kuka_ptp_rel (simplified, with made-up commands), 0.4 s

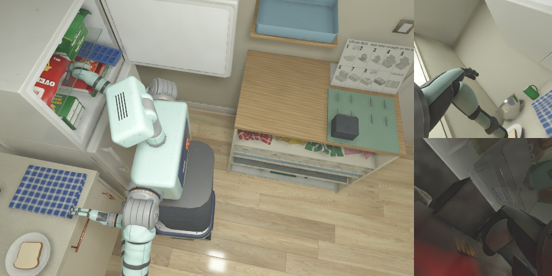R joints 35 15 27 81 -3 -40 25, 640 -480 1206, 68 -31 -67, 57 -37 74, 0, tips 18 36 68, 16 32 101, 5 37 62. L joints 1 64 -65 137 73 91 -101, 313 231 1115, 88 0 -47, -47 0 -88, 81, tips 13 26 94, 17 -104 94, 4 -104 95. Torso joints 438. Base. Camera -232 381 2250, 5 -44 -90, -100 -10 -1

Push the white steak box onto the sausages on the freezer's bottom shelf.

R: PTP_REL {A1 0.56, A2 0.33, A3 0.66, A4 -0.91, A5 -0.81, A6 0.13, A7 0.27}
R: SET_index({index_x -0.9, index_y 6.1, index_z 0.2})
